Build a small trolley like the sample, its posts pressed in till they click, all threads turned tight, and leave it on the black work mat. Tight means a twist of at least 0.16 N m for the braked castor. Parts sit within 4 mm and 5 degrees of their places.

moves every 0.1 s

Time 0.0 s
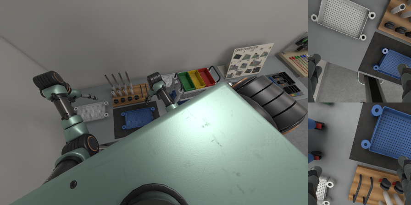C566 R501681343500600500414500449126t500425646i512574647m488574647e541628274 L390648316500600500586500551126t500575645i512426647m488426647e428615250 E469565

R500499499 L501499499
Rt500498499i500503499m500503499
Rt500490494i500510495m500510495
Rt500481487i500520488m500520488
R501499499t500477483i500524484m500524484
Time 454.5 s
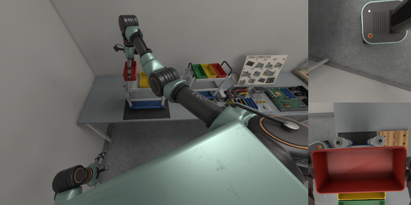C556 R463604388485599499494500600126t500418641i512581643m488582643e513573324 L434674252514599509529505404126t500602626i512398629m488399630e451620171 E477555

Ri500494503
hold
hold
hold
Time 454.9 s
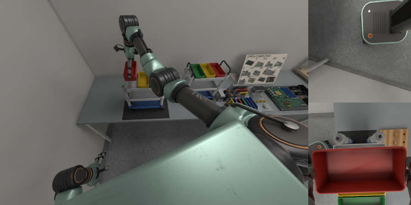C556 R462604388484599499494500600126t500418642i512581643m488582643e509573324 L432674252513599509529505404126t500602626i512398629m488399630e448620171 E477555

hold
hold
hold
hold
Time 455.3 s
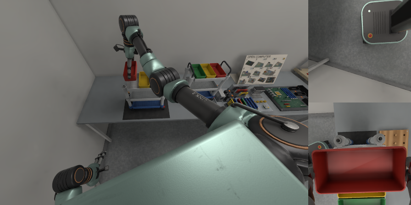C556 R462604388484599499494500600126t500418642i512581643m488582643e511573324 L433674252514599509529505404126t500602626i512398629m488399630e450620171 E477555

hold
R501508500
R501516501
R502520500
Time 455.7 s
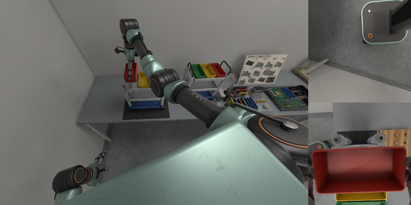C556 R463608388484599499494500600126t500418642i512581643m488582643e511574324 L433674252514599509529505404126t500602626i512398629m488399630e449620171 E477555

R504517499
R504509498
R503503498
hold
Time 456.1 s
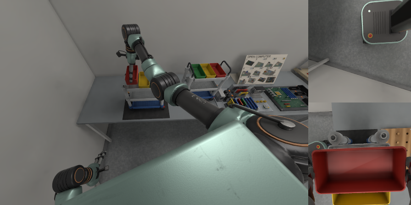C556 R463612388484599499494500600126t500418642i512581643m488582643e511577323 L433674252514599509529505404126t500602626i512398629m488399630e449620171 E477555

hold
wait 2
R501505499499501502500
R501513499499501504500
R502518499499500503500
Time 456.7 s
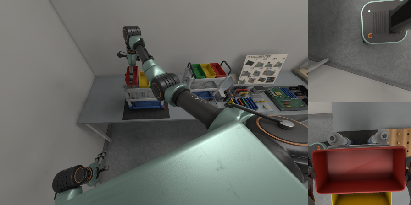C556 R463615388482598498495501600126t500418642i512581643m488582643e512579323 L433674252514599509529505404126t500602626i512398629m488399630e449620171 E477555

R501519499
R501518499t500513506i500495502
R501518499
R501514499
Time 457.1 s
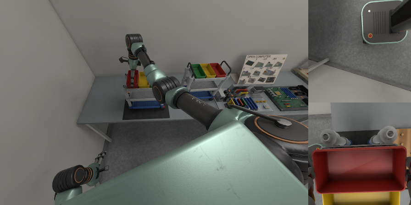C556 R463623388481598498495501600126t500418642i512582642m488582642e513582322 L433674252514599509529505404126t500602626i512398629m488399630e449620171 E477555

R501510499
hold
hold
hold
Rt500509504i500495502m500490504
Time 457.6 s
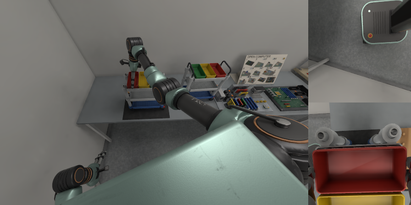C556 R463626388481598498495501600126t500417642i512582642m488583642e514583322 L433674252514599509529505404126t500602626i512398629m488399630e449620171 E477555

Rt500503502i500498501m500497502
Rt500499500i500501500m500501500
Rt500498499i500502499m500502499
Rt500497498i500503498m500503498
Rt500496497i500504497m500504497
Rt500494495i500505496m500505495
Rm500503497
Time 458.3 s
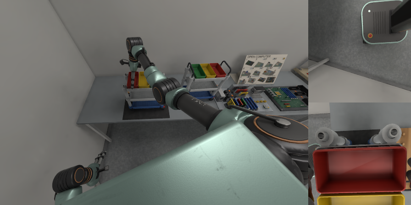C556 R463626388481598498495501600126t500413639i512586639m488587639e513583322 L433674252514599509529505404126t500602626i512398629m488399630e449620171 E477555

Rt500497498
Rt500499499
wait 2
R501498499
R501490499
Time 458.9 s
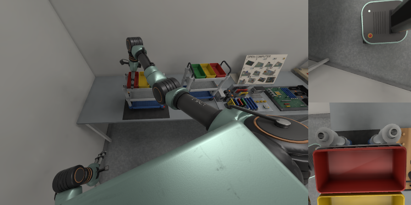C556 R463626388481598498495501600126t500410636i512589637m488588638e513583322 L433674252514599509529505404126t500602626i512398629m488399630e449620171 E477555

R501480499t500505503i500495503m500496503
R501470499500500501500t500512508i500488508m500488508
R500466498t500512508i500488508m500488508
R501470499t500511507i500488507m500487507
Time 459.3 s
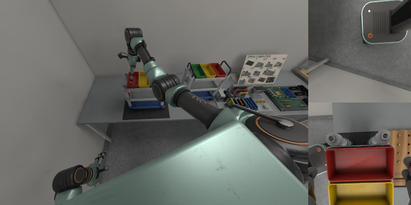C556 R463614388480598498495501600126t500420643i512579644m488579644e513580323 L433674252514599509529505404126t500602626i512398629m488399630e449620171 E477555

R501477499t500510503i500487503m500487503
R501487499t500509502i500487502m500487502
Rt500507500i500488500m500488500
Ri500488500m500488500
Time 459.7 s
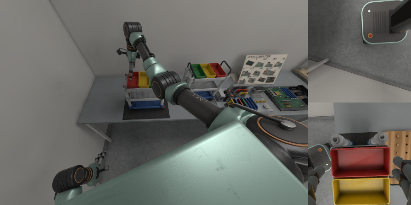C556 R463610388480598498495501600115t500431646i512563647m488563647e513577324 L433674252514599509529505404126t500602626i512398629m488399630e449620171 E477555

Rt500504500i500489500m500489500
Rt500509500i500488500m500489500
Rt500510500i500488500m500488500 B506500498
Rt500510500i500489500m500489500 B515499495
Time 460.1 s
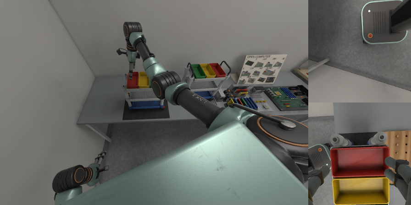C556 R463610389480598498495501600095t500439646i512551647m488551647e512577324 L432674253514599509529505404126t500602626i512398629m488399630e449620172 E477555

Rt500509500i500488500m500488500 B527499490
Rt500509500i500488500m500488500 B538498486
Rt500509500i500488500m500488500 B548498483
R500502504t500510500i500488500m500488500 B555497481
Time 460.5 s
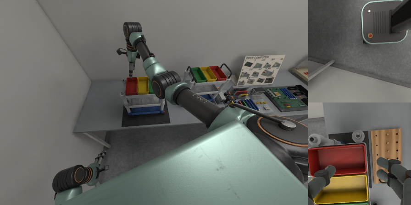C556 R463610389480598498495501600068t500451646i512536647m488536647e513577322 L432674253514599510529505404126t500602626i512398629m488399630e450620169 E477555

Rt500510500i500488500m500488500 B560497479
Rt500510500i500489500m500489500 B563497478
Rt500511500i500494500m500494500 B565496477
Rt500512500i500496500m500496500 B564496477
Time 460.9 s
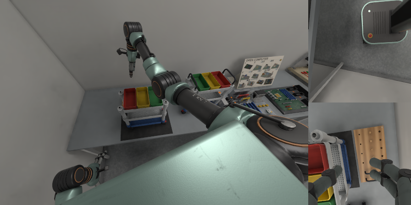C556 R463610389480598498495501600046t500461646i512525647m488525647e513577324 L433674253514599509529505404126t500602626i512398629m488399630e449620172 E477555

Rt500512500 B561496478
Rt500502500i500498500m500498500 B554497480
Rt500503499i500496499m500496499 B547498483
Rt500505500i500499500m500499500 B537499487
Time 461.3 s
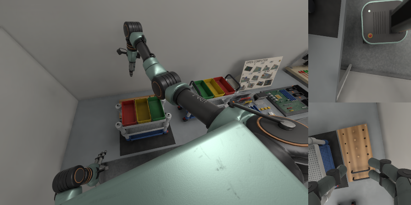C556 R464610388480598497495502600036t500469646i512523647m488523647e513577322 L433674251514599509529505404126t500602626i512398629m488399630e450620169 E477555

Rt500505499i500498499m500498499 B528499490
Rt500508498i500496499m500496499 B517499494
Rt500502500i500501500m500501500
hold
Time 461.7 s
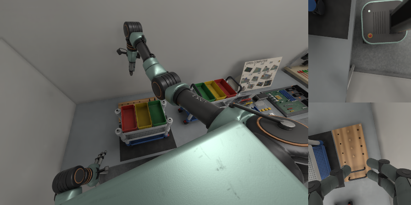C556 R464610388480598497495502600027t500476645i512520646m488520646e513577322 L433674251514599509529505404126t500602626i512398629m488399630e450620169 E477555

Rt500499501i500503501
hold
hold
hold
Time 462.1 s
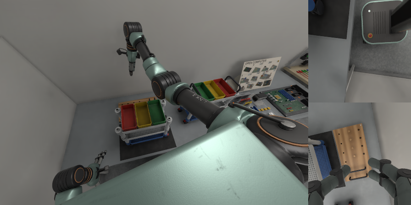C556 R463610389480598498495501600029t500476645i512522647m488522646e512577324 L432674253514599509529505404126t500602626i512398629m488399630e449620172 E477555

hold
hold
hold
hold
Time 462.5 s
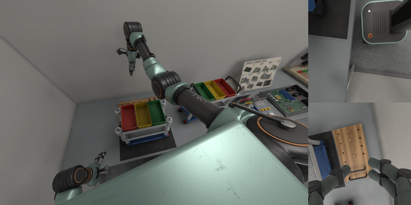C556 R463610388480598498495501600030t500476645i512522647m488522646e513577324 L433674252514599509529505404126t500602626i512398629m488399630e449620171 E477555

R507508500501494501500
R513519502503487503500
R522531503504480504500
R527537503505475506500
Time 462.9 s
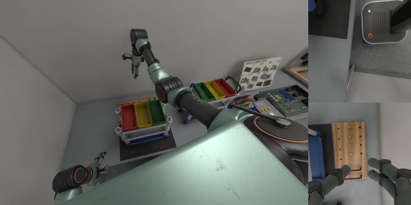C556 R469619389477597497474497597030t500476645i512522647m488522646e517583323 L433674252514599509529505404126t500602626i512398629m488399630e449620171 E477555

R531541502506472506500
R532544501507471507500
R533545499508470507500
R534546498509470507500
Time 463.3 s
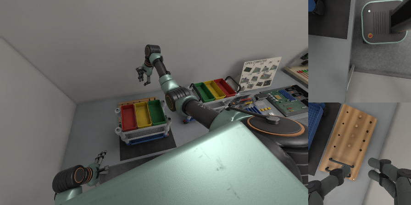C556 R482637390469595495439483577030t500476645i512522647m488522646e528597321 L433674252514599509529505404126t500602626i512398629m488399630e449620171 E477555

R533543497509471507500
R533544496509471507500
R534545494509470507500
R534544493510470507500
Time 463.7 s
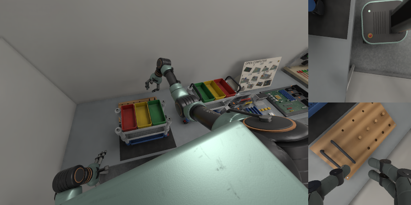C556 R495656388462592493416468544030t500476645i512522647m488522646e540606317 L432674252514599509529505404126t500602626i512398629m488399630e449620171 E477555

R533543492511470507500
R532544490511470508500
R528543489512472508500
R524539489512474508500
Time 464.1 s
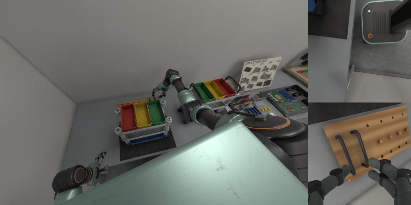C556 R506672385456589490410456507030t500476645i512522647m488522646e550610314 L432674252514599509529505404126t500602626i512398629m488399630e449620171 E477555

R517531490510479507500
R510522492507485505500
R505512495504492503500
R501503498502497501500
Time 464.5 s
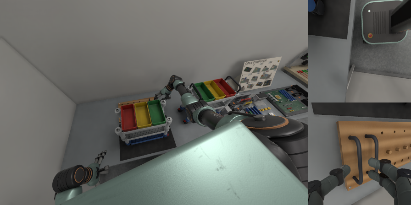C556 R511682382451587489415450482030t500476645i512522647m488522646e554611313 L432674253514599509529505404126t500602626i512398629m488399630e449620171 E477555

hold
hold
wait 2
R499498499
hold
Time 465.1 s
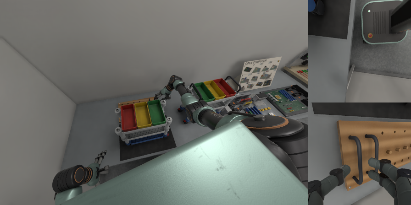C556 R511682382451587489415450481030t500476645i512522647m488522646e554612313 L432674253514599509529505404126t500602626i512398629m488399630e449620171 E477555

hold
R500499499
hold
R499500499
R497504498
R494510497499499500500
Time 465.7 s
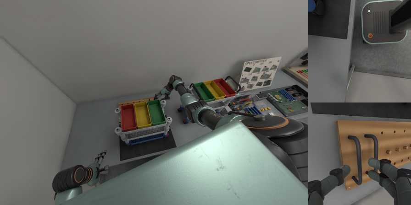C556 R510683382451587489415450481030t500476645i512522647m488522646e553611313 L432674253514599509529505404126t500602626i512398629m488399630e449620171 E477555

R492514497
R491514497
R492513497
R494511497
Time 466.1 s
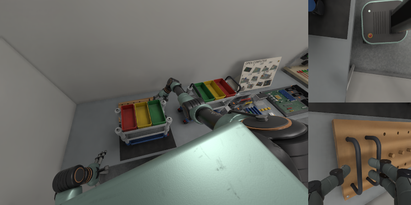C556 R507689381451586488416450481030t500476645i512522647m488522646e549609315 L432674252514599509529505404126t500602626i512398629m488399630e449620171 E477555

hold
R499502498
hold
Rt500504500i500495500m500496500
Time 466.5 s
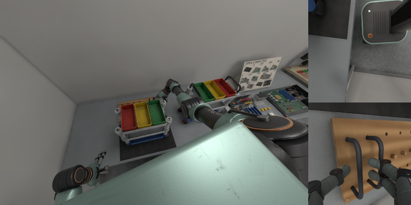C556 R506691381451587488416450481030t500476645i512522647m488522646e548608316 L432674252514599509529505404126t500602626i512398629m488399630e449620171 E477555

Rt500505500
Rt500505500i500495500m500496500
Rt500505500i500495500m500496500
Rt500505500i500495500m500496500
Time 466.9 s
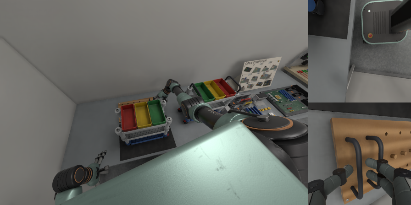C556 R506691381451587488416450481019t500481645i512517647m488518646e548608316 L432674252514599509529505404126t500602626i512398629m488399630e449620171 E477555

Rt500505500i500495500m500496500
Rt500505500i500494500m500496500
Rt500505500i500494500m500496500
Rt500505500i500494500m500496500
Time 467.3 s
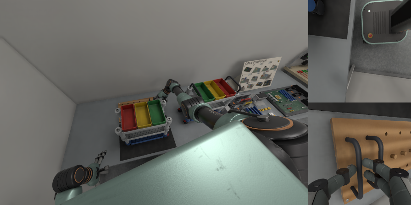C556 R506691381451587488416450481010t500486645i512512647m488514646e548608316 L432674252514599509529505404126t500602626i512398629m488399630e449620171 E477555

Rt500499500i500499499m500495500
Rt500499500m500495500
Rt500502499i500497499m500499500
Rt500513495i500490497m500495497
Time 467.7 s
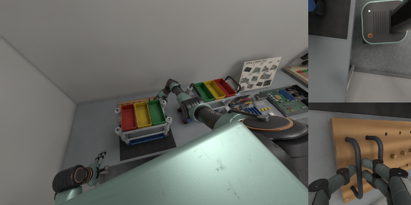C556 R506690381451586488416450481007t500486646i512511647m488510647e548608316 L432674253514599509529505404126t500602626i512398629m488399630e449620171 E477555

Rt500523489i500483493m500488493
Rt500527485i500478490m500481491
Ri500478489
Rm500481491
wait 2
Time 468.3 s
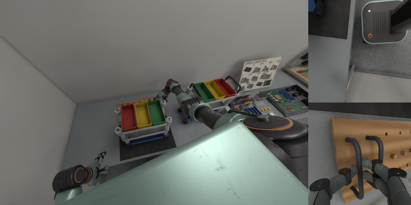C556 R506691381451586488416450481003t500490645i512510647m488510646e548608316 L432674253514599509529505404126t500602626i512398629m488399630e449620171 E477555

R500489499
R500477499500500499500
R500466497501500498500
R500459494502499498500
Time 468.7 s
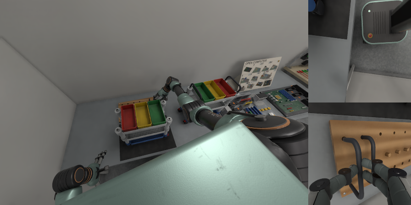C556 R505683381452587488415451481003t500490645i512510647m488510646e550612312 L432674252514599509529505404126t500602626i512398629m488399630e449620171 E477555

R502453490503499497500
R503448488503500497500
R505446486503500497500
R506446485504500497500
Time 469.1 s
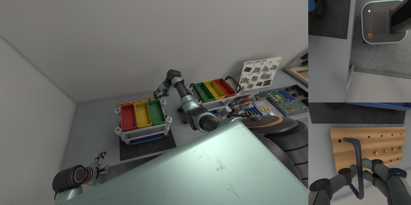C556 R506666377456589492413455479003t500490645i512510647m488510646e556617306 L432674253514599509529505404126t500602626i512398629m488399630e449620171 E477555

R509446483504500498500
R512448483504500499500
R516449482504499500500
R521451481504499501500
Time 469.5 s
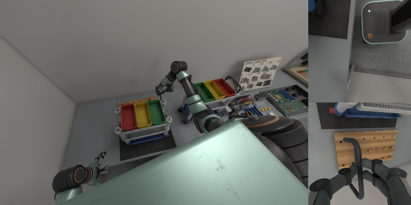C556 R512642370459591498412460476003t500490645i512510647m488510646e564618303 L432674253514599509529505404126t500602626i512398629m488399630e449620172 E477555

R525454480
R527457479501498502500
R526458473500498502500
R521461467498498503500
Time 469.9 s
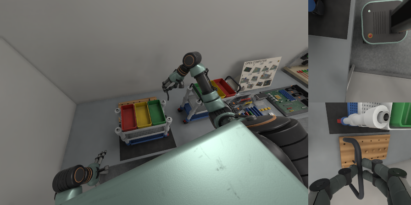C556 R521626363457590500413459473003t500490645i512510647m488510646e584611303 L432674253514599509529505404126t500602626i512398629m488399630e449620172 E477555

R513464460497498503500
R505467456496499503500
R496472454495500503500
R491475452494501503500
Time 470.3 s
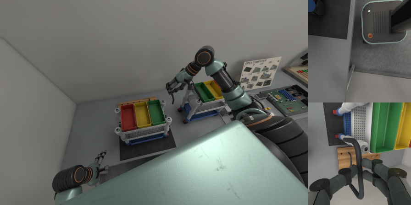C556 R525611345454589496415455474003t500490645i512510647m488510646e603598302 L432674253514599509529505404126t500602626i512398629m488399630e448620172 E477555

R487482452494502503500
R487490456494502503500
R489497464494502503500
R492502474496502502500
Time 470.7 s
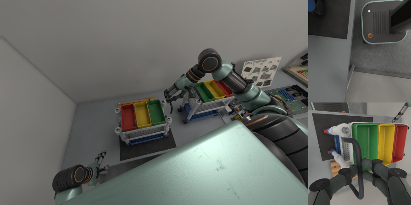C556 R520606327451587490416450480003t500490645i512510647m488510646e612589299 L432674253514599509529505404126t500602626i512398629m488399630e449621172 E477555

R495503486498501501500
R497501495499500501500
R499499499
hold
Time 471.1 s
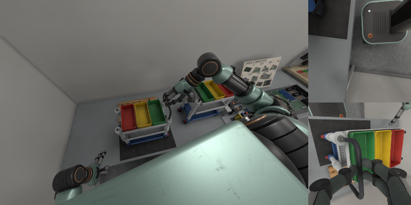C556 R519607323450586489416449482003t500490645i512510647m488510646e613588298 L432674253514599509529505404126t500602626i512398629m488399630e449620172 E477555

R500499499
hold
R500502499t500524487
R500505500500500501500
